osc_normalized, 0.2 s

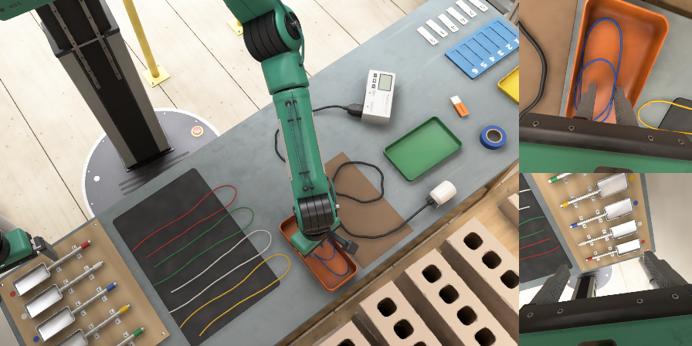R 487 -296 253, 0 0 -100, 0 -100 0, 110. L 663 269 22, 8 2 -100, 25 -97 0, 26. Base. Camera 947 32 1252, -38 16 -91, 46 89 -4

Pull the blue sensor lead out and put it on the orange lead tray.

[0.001, -0.003, -0.001, 0.000, 0.000, 0.000, -1.00, 0.002, -0.036, 0.086, 0.000, 0.000, 0.000, 0.52, 0.000, 0.000, 0.000]
